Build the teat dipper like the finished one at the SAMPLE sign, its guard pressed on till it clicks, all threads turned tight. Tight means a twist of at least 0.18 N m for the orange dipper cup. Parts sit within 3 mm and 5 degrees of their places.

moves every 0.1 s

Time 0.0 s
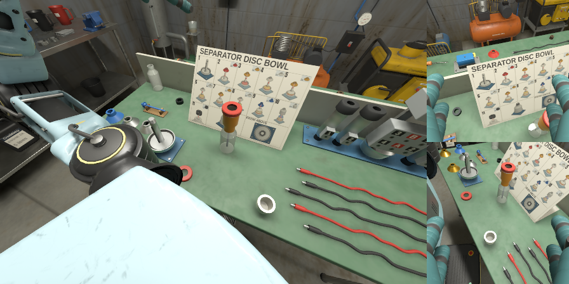C553 R555532248457559568579489560112t519434631i519566631m481566631r481434631e611561178 L477511348554554565577501436112t519566631i519434631m481434631r481566631e405545311

R499500499 L499499499
R500498499 L499498499
R500493499e500494500 L500493498e500494500
R500486499e500487500 L500486498e500486499
R499479498e500479500 L500478498e500479500
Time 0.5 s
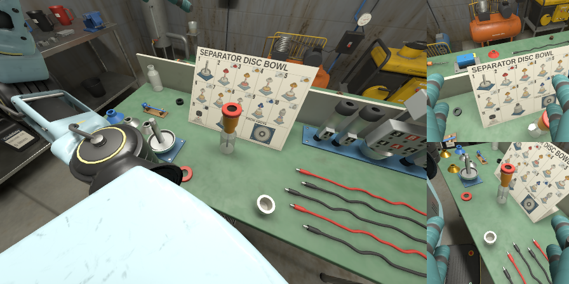C553 R555532248457559568579489560112t519434631i519566631m481566631r481434631e611561179 L477511348554554565577501436112t519566631i519434631m481434631r481566631e405545311

R499472498e501473502 L499472498e504475505
R499472498e501473502 L499472499e505475507
R499473499e500474502 L500473499e503476505
R500473499e500474501 L500473499e501474502
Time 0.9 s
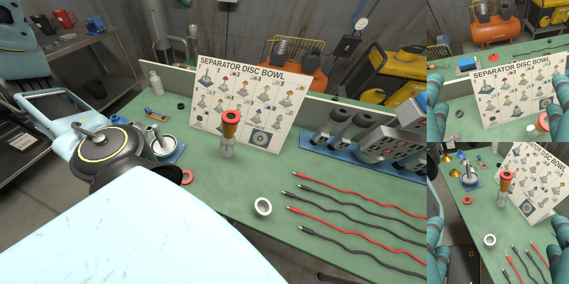C553 R555531248457559568579489560112t519434631i519566631m481566631r481434631e611558179 L477510348554554565577501436112t519566631i519434631m481434631r481566631e406543313

R500473499e500473500 L500472499e500473500
R500476498e500476499 L499475498e499476499
R499478498e500478500 L499477498e499478500
R499477499e500477500 L499476498e499477499
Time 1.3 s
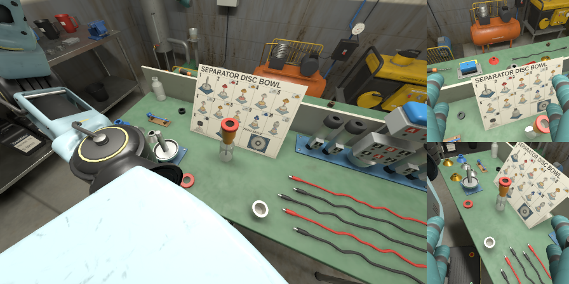C553 R555530248457559568579489560112t519434631i519566631m481566631r481434631e611559179 L477509348553555565577501436112t519566631i519434631m481434631r481566631e406543313

R499476499e500477500 L500476499e499476499
R499474499e500474500 L500474499e500475500
R500475498e500476499 L500476499e500476500
R500475498e500476500 L499475498e500476500
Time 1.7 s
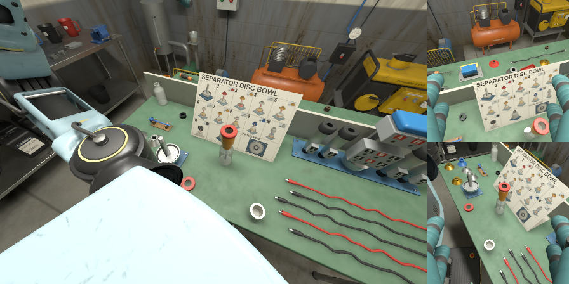C553 R555530248457559568579489560112t519434631i519566631m481566631r481434631e611560179 L477510348553554565577501436112t519566631i519434631m481434631r481566631e406544313

R500476499e500476500 L499475498e500476500
R499477499e500477500 L499476498e500476500
R499477499e500477499 L500477499e499476499
R499479498e499479497 L500479499e496477494
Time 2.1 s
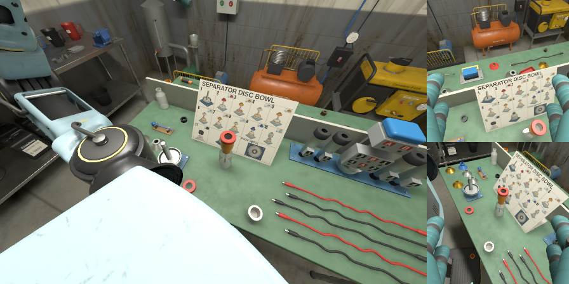C553 R555531248457559568579489560112t519434631i519566631m481566631r481434631e611560179 L477510348553554565577501436112t519566631i519434631m481434631r481566631e406544313

R499484498e499484496 L500484499e494481492
L499491498
hold
R500499499
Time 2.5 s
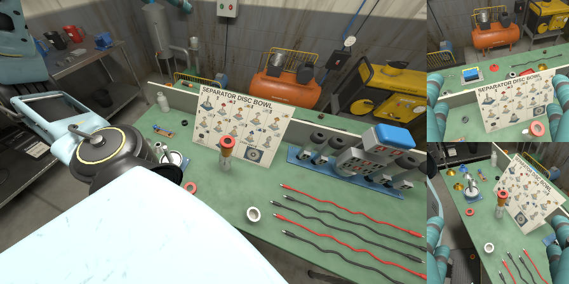C553 R555533248457559568579489560112t519434631i519566631m481566631r481434631e611562178 L477512348553554565577501436112t519566631i519434631m481434631r481566631e405545311

hold
hold
hold
hold
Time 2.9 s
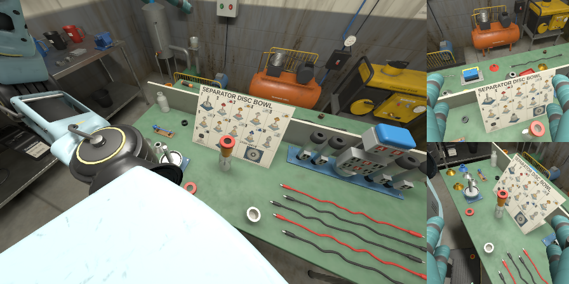C553 R555533248457559568579489560112t519434631i519566631m481566631r481434631e611561178 L477512348553554565577501436112t519566631i519434631m481434631r481566631e405545311

B499501500
B496505499
B491511499
B486516499
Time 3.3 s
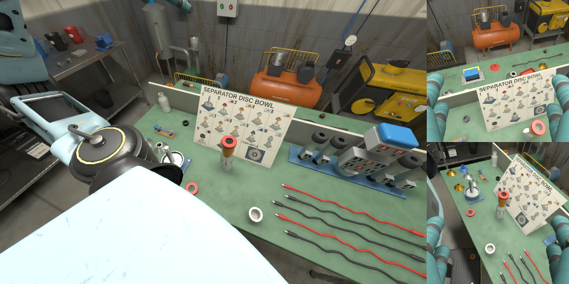C553 R555533248457559568579489560112t519434631i519566631m481566631r481434631e610561179 L476512348553555565577501436112t519566631i519434631m481434631r481566631e404545311

B482520498
B478525497
B474530497
B471534496
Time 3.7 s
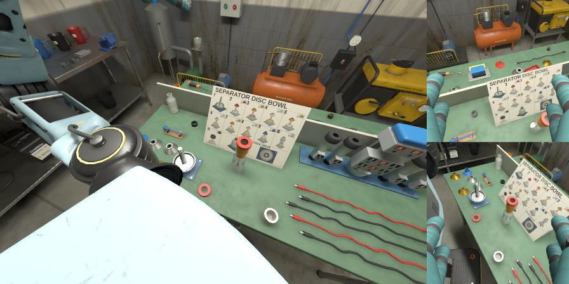C553 R555533248457559568579489560112t519434631i519566631m481566631r481434631e610561179 L476512348553554565577501436112t519566631i519434631m481434631r481566631e404545311

B468538496
B465542496
B462545495
B459547495
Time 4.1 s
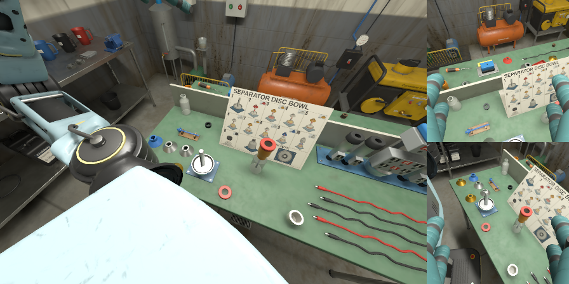C553 R555533248457559568579489560112t519434631i519566631m481566631r481434631e614561178 L476512348553554565577501436112t519566631i519434631m481434631r481566631e407545310

B457550495
B456552495
B455553494
B454554494
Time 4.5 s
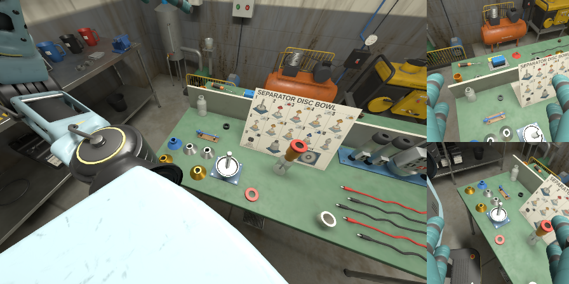C553 R555532248457559568579489560112t519434631i519566631m481566631r481434631e615561178 L477512348553554565577501436112t519566631i519434631m481434631r481566631e408545310

B454554494
B454554494
B454554495
B455553495
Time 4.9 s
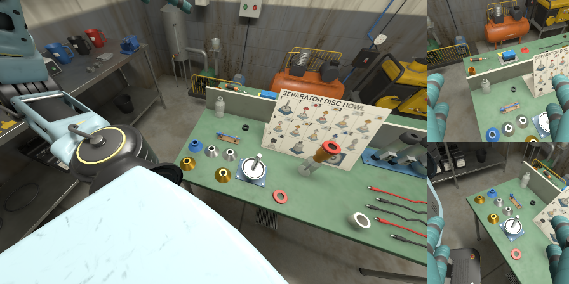C553 R555532248457559568579489560112t519434631i519566631m481566631r481434631e615561178 L477512348553554565577501436112t519566631i519434631m481434631r481566631e408545311

B456551495
B458549494
L501499498 B460546495
B463543495
